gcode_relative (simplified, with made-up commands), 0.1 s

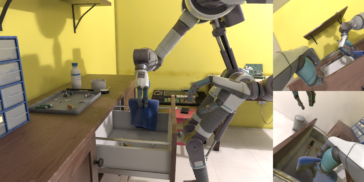R 356 236 189, -2 -6 -100, 0 100 -6, 4, tips 21 40 154, 30 65 156, 6 65 154. L 126 475 279, 71 -1 -70, -70 1 -71, 44, tips 21 -26 153, 30 -90 154, 6 -90 154. Camera 233 1221 520, 16 -95 -26, -99 -16 -1

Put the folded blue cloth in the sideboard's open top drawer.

T1 G91 G1 X-0.4 Y8.3 Z-10.5 A-3.0 B0.0 C0.1 S0.0
T2 G91 G1 X0.0 Y0.1 Z0.0 A0.0 B0.0 C0.0 S44.2
